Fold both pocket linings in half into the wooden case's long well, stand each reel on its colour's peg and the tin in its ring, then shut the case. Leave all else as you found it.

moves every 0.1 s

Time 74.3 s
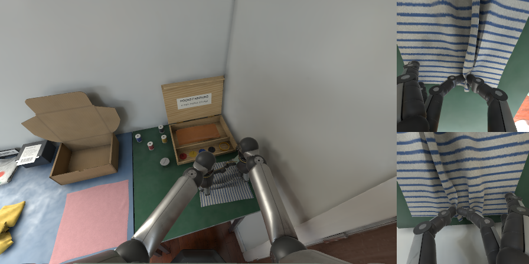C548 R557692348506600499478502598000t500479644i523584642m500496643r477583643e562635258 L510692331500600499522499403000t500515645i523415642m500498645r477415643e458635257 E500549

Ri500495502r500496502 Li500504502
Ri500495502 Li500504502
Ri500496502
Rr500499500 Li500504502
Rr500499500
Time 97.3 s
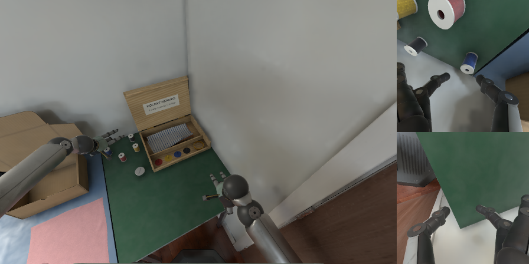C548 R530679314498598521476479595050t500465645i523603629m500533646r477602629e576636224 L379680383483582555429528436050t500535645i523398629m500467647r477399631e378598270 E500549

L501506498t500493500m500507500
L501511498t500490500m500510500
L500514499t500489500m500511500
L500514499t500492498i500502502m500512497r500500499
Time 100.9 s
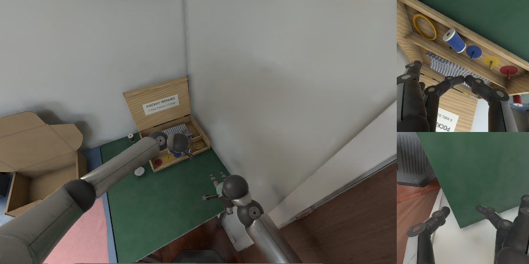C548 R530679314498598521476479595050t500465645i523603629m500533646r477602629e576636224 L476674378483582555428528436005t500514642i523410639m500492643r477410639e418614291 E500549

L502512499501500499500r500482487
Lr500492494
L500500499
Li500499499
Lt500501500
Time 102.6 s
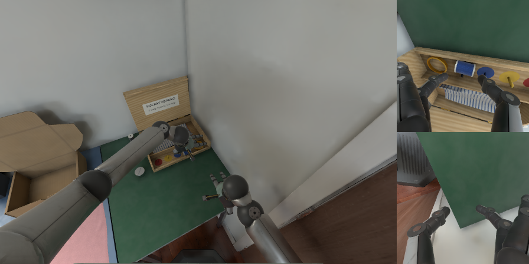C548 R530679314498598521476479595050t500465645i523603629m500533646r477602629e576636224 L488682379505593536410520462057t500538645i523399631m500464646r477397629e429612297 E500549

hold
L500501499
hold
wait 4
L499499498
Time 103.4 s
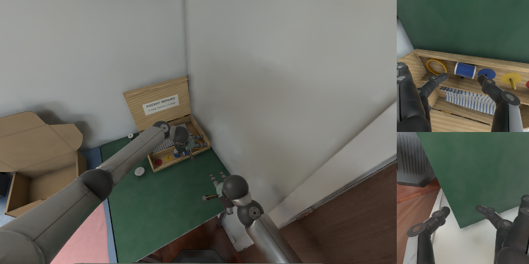C548 R530679314498598521476479595050t500465645i523603629m500533646r477602629e576636224 L488683379505593536409520462057t500538645i523399631m500464646r477397629e429612297 E500549

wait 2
L499499499
hold
L500500499t500497500i500498498m500502500
L500501499t500494500m500506500
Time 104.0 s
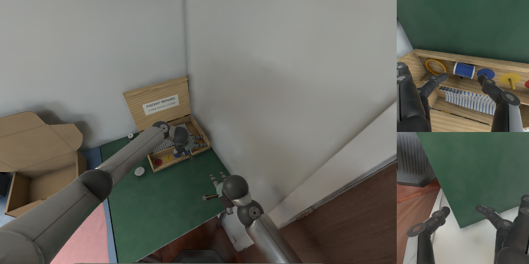C548 R530679314497598521476479595050t500465645i523603629m500533646r477602629e576636224 L488683379505593536409520462057t500538645i523399631m500464646r477397629e429612297 E500549

L500503499t500491500m500509500
L500507499t500498500i500498498m500502500
L500509499t500489498i500500499m500515497r500502502
L501509499t500498500i500498498m500502500r500501500
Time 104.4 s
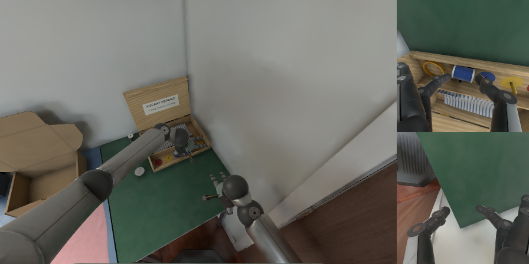C548 R530679314497598521476479595050t500465645i523603629m500533646r477602629e576636224 L488686379505593536409519462043t500531645i523400632m500471646r477398629e429612297 E500549

L500506499t500495500m500504501
L500504498t500490498i500497498m500514497r500501500
Lt500479493i500501500m500532487r500501501
Lt500473489i500504504m500540480r500503503
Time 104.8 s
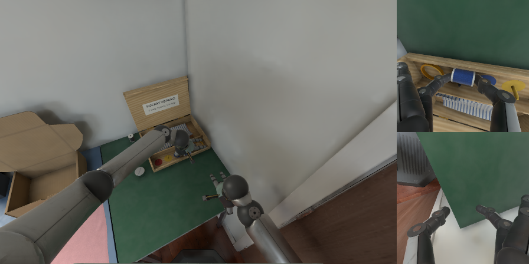C548 R530679314498598521476479595050t500465645i523603629m500533646r477602629e576636224 L488688379505593536409520462036t500528645i523401632m500474646r477403634e430612297 E500549

L500500499t500478492i500506505m500534485r500505504
L500498499t500479493i500506505m500531488r500506504
L500494499t500481494i500507505m500529489r500505504
L500487499t500482494i500506504m500527490r500504503
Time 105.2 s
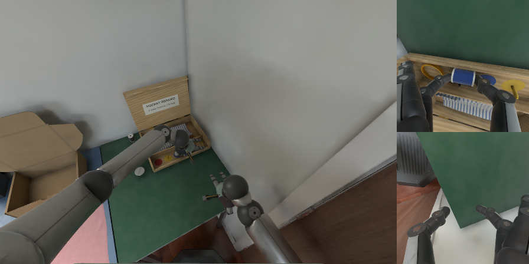C548 R530679314498598521476479595050t500465645i523603629m500533646r477602629e576636224 L488687379505593536409519462035t500527644i523408638m500475646r477409638e429612297 E500549

L500481498t500483495i500505503m500526491r500505503
L499478496500499500500i500505503r500503502
L496480490500497500500t500484495i500505503m500525491
L492486479500494500500i500505503r500502501
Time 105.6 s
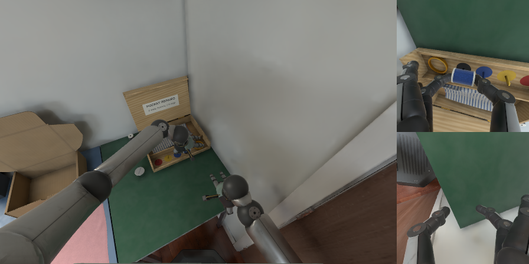C548 R530679314497598521476479595050t500465645i523603629m500533646r477602629e576636224 L487679377505593536410520461036t500528644i523414641m500474646r477412641e428613296 E500549

L488492468500490500500m500524492r500502501
L486498460500488500500
L484501456500487500500t500484496r500502501e494520470
L484503454500486500500r500503501e500524464
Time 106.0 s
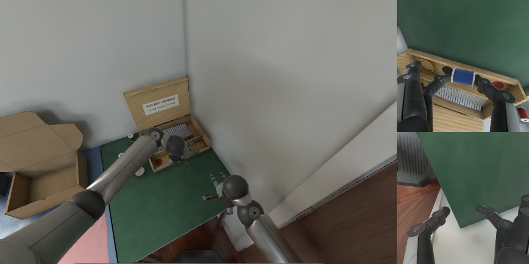C548 R530679314497598521476479595050t500465645i523603629m500533646r477602629e576636224 L481678361499593537418520446036t500528644i523417643m500474646r477414642e424622284 E500549

L485504457500486500500t500485496i500501500m500523492e511528455
L487508462499489501500r500503501e510525454
L488512468499491501500t500485496i500501500m500522493r500504502e498515462
L491516474500493501500t500486496i500503501m500521493r500505502e484505476
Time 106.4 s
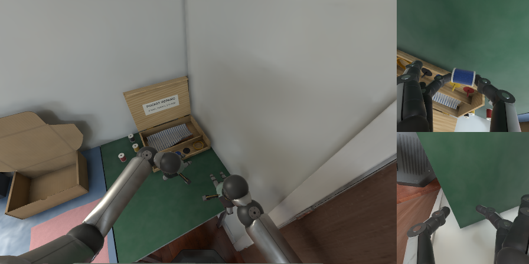C548 R530679314497598521476479595050t500465645i523603629m500533646r477602629e576636224 L474681345493593535429520433036t500528645i523418643m500474646r477419643e425632265 E500549

L493517480500495500500e476497491
L494517485500497500500i500503501e476493499
L497514490500498500500i500502501e481492503
L499510495e487494505
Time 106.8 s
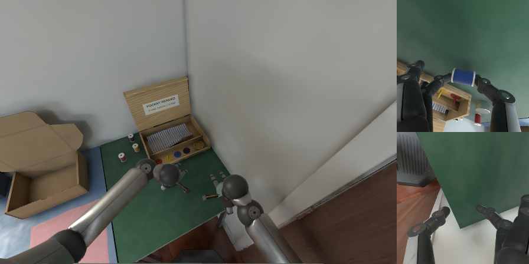C548 R530679314498598521476479595050t500465645i523603629m500533646r477602629e576636224 L472688339490593535432520429036t500528645i523421645m500474646r477423645e416629264 E500549

L500507497
L500505498
L501502499
L500501500
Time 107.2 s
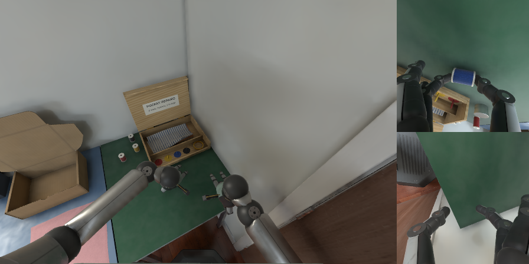C548 R530679314498598521476479595050t500465645i523603629m500533646r477602629e576636224 L472691338490593535433520429036t500528645i523422645m500474646r477423645e413628265 E500549

hold
hold
L500499499
hold
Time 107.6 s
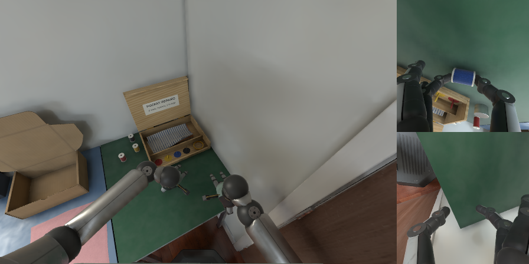C548 R530679314498598521476479595050t500465645i523603629m500533646r477602629e576636224 L472691338490593535433520429036t500528645i523422645m500474646r477423645e413628265 E500549

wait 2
Lt500490497m500516495
Lt500497499m500506499
L500500500t500501500m500499500
hold
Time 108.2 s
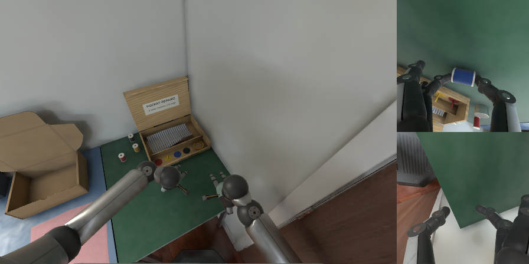C548 R530679314498598521476479595050t500465645i523603629m500533646r477602629e576636224 L472691338490593535433520429039t500529645i523422645m500473646r477423645e413628265 E500549

Lt500501500
Lm500500499
Lt500503500m500498500
Lt500507500i500492496m500494500r500492496
Lt500508500i500485491m500494500r500486492
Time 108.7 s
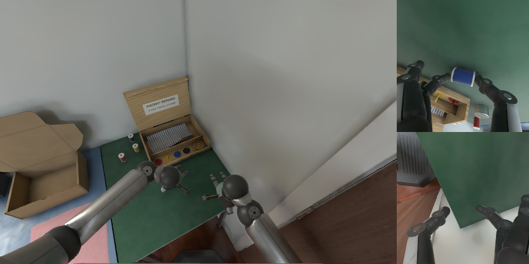C548 R530679314498598521476479595050t500465645i523603629m500533646r477602629e576636224 L472691338490593535433520429046t500532645i523418643m500469646r477419643e413628265 E500549

Lt500508500i500484490m500496500r500486492
Li500485490r500487492
Lt500505500i500488492r500490494
Li500493495r500492494
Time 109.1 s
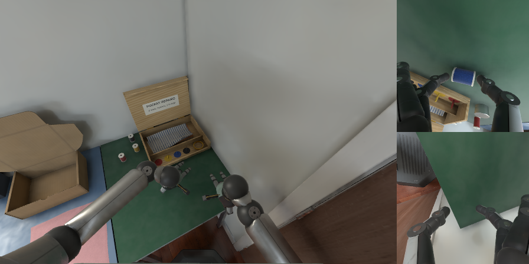C548 R530679314498598521476479595050t500465645i523603629m500533646r477602629e576636224 L472691338490593535433520429052t500536644i523400632m500466646r477402634e413628265 E500549

Li500496497r500494495
L500499498t500504501
L500497498i500499499
L500495499t500503501
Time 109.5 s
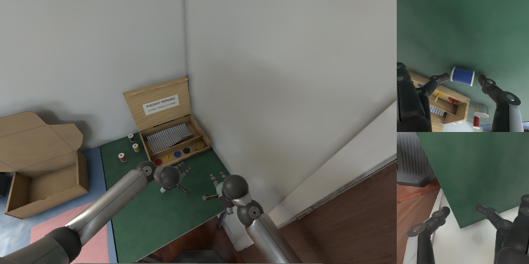C548 R530679314498598521476479595050t500465645i523603629m500533646r477602629e576636224 L472690338490593535433520429055t500539645i523398630m500466646r477402633e414628265 E500549

L501489500t500500501
L501484500t500497500i500498498
L500482499500501500500
L500482499501503501500
